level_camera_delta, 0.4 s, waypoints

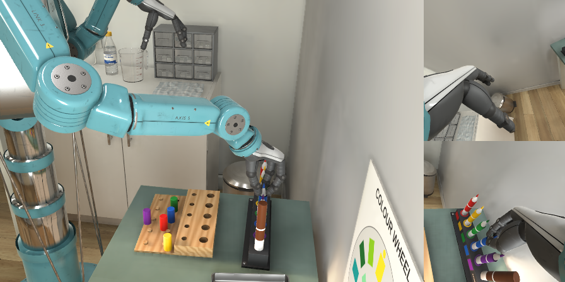R 120 498 754, 0 100 0, 89 0 45, 3, tips 15 37 124, 24 53 125, 6 57 125. L -134 290 1189, 0 100 0, -94 0 -33, 96, tips 15 12 123, 21 -106 124, 4 -106 125. Base. Camera 630, 1 45 89, 100 -2 0

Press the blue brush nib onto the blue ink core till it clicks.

R497517500500499500497t500516494i498494497m500491496 L500500500 B500500500
